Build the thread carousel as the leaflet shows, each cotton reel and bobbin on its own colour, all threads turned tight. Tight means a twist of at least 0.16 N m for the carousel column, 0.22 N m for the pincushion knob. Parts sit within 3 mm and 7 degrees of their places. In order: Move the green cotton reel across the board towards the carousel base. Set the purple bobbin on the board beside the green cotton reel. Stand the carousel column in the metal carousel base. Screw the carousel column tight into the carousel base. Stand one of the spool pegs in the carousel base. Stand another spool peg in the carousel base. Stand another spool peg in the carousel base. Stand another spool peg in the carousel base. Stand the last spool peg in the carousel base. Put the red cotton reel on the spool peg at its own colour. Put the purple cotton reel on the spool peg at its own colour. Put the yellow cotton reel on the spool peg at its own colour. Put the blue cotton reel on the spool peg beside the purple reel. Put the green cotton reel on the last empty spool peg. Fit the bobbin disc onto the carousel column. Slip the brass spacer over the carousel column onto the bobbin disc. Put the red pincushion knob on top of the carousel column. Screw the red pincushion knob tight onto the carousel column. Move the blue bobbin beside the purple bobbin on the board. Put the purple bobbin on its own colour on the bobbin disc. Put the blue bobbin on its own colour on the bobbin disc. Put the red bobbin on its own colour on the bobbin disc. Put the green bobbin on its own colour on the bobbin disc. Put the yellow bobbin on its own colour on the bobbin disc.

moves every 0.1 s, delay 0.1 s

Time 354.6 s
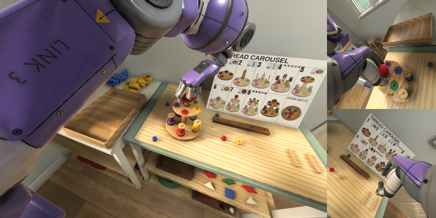C543 R616551299500600500518500598012t517528606i518566608m506543574r490540566e620537209 L524564333500600500591500542048t515485625i524423625m507422626r490459566e491501300 E520543

hold
L500500500t500497500i499502500m500503500
Lt500495500i499505500m500506500
Lt500495500i500505500
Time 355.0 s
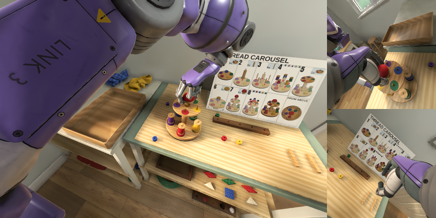C543 R616551299500600500518500598012t517528606i518566608m506543574r490540566e620537209 L524564333500600500591500541043t515483625i523425625m507425626r490459566e491501299 E520543

Lt500500499i500505500m500506500
Lt500496499i500501499m500502499
Lt501489498i499504499m500504498r500500499
Lt501482497i499506499m499506498r500500497
Lt502481497i499508499m499508498
L500500500500502500500r500500497
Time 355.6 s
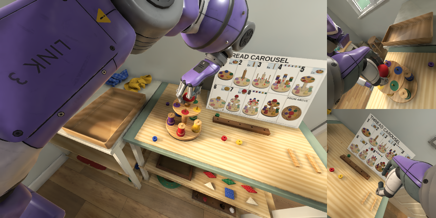C543 R616551299500600500518500598012t517528606i518566608m506543574r490540566e620537209 L524564333500600500591500541039t515481624i523427625m506427625r490459564e491501299 E520543

L500500500500515501500r500500497e494498502
L499500500500531501500i499509498e484495507
L499501500500546500500t500482496r500500497e473494512
L499500500500554499500
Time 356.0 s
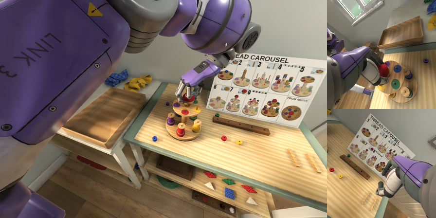C543 R616552299500600500518500598012t517528606i518566608m506543574r490540566e620537209 L524564333499600500599501512039t516481624i523427625m506428625r490459560e485499302 E520543

L500500500500558500500r500499497
L500500500500560500500e463487508
L500500500499558500500e454500515
L500500501499559500500m501508497r500499499
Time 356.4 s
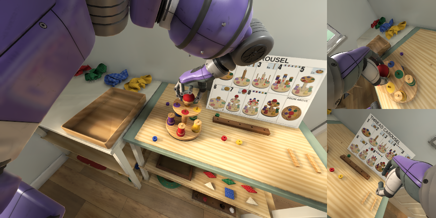C543 R616552299500600500518500598012t517528606i518566608m506543574r490540566e620537209 L524564333500600500574500433039t516481624i523427625m506427625r490458557e469495306 E520543

L500500500500558500500
L500500499500559499500
L500500500499559499500e440520509
L500500500499558500500t500483497r500499499
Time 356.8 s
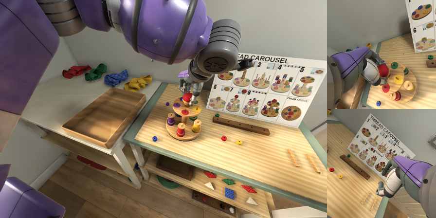C543 R616552299500600500518500598012t517528606i518566608m506543574r490540566e620537209 L524564333499600500499500400039t515481624i524427625m507427625r490457556e447498310 E520543

L500500500500557500500
L500500500499554499500e460517498
L500500500499549499500
L500500500499547499500
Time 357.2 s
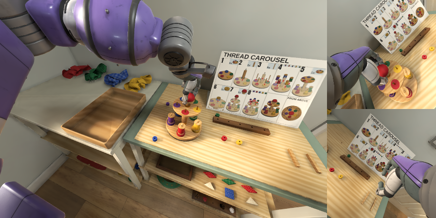C543 R616551299500600500518500598012t517528606i518566608m506543574r490540566e620537209 L524564333499600500426499432039t514481624i524427625m507427625r490457555e430506310 E520543

L500500500499544500500
L500500500499543500500e500518505
L500500500499543500500
L500500500500545500500
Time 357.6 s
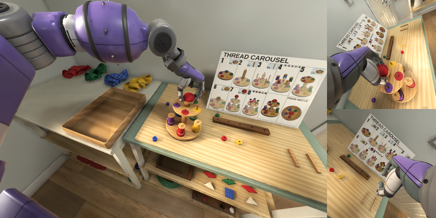C543 R616551299500600500518500598012t517528606i518566608m506543574r490540566e620537209 L524564333499600500401499489039t514481624i524427625m507427625r490457555e430515312 E520543

L500500500500550500500e528521511
L500500500500556500500
L500500499500559500500e552510508
L500500499500559500500
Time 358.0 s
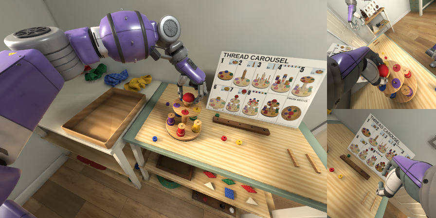C543 R616552299500600500518500598012t517528606i518566608m506543574r490540566e620537209 L524564333499600500414499551039t514481624i524427625m507427625r490457555e440522316 E520543

L500500499500559500500
L500500499500558501500t502483497e564498492
L500500499501547501500
L500500499501537501500e539484489
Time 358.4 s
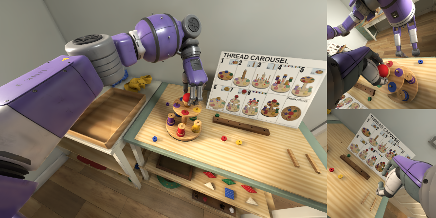C543 R616552299500600500518500598012t517528606i518566608m506543574r490540566e620537209 L524564333501600499490501600039t514481624i523427625m507427625r490457555e470523314 E520543

Re500499498 L500501499501532501500e534472485
L500501500501531502500e535468480
L500500500501532501500e535471478
L499500501501530501500e529477479
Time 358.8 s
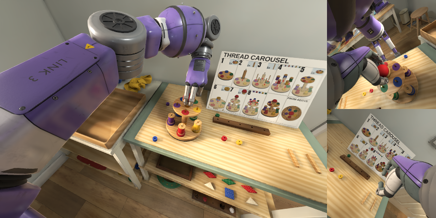C543 R616552299500600500518500598012t517528606i518566608m506543574r490540566e620536209 L524564333500600499537501593039t516482625i523428625m507428625r490457555e485511307 E520543

L498499501501518501500
hold
L499500501
hold
